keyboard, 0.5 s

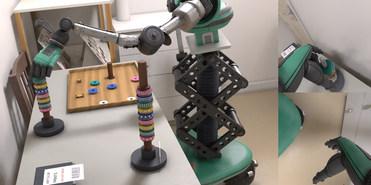R 286 942 2113, 69 70 -18, -59 68 43, 96, tips 15 -12 123, 21 106 124, 4 106 125, -13 107 122, -28 104 102. L -411 474 1236, -34 93 13, 36 0 93, 72, tips 15 12 123, 15 -105 124, 6 -44 74, -10 -40 66, -22 -39 58. Base. Camera 1460, -3 41 91, 100 7 0

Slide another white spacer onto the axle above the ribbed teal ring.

L> d52 r6 s11 e6 x35 thumb 0 -24 -12 index 0 28 -17 little 0 0 1
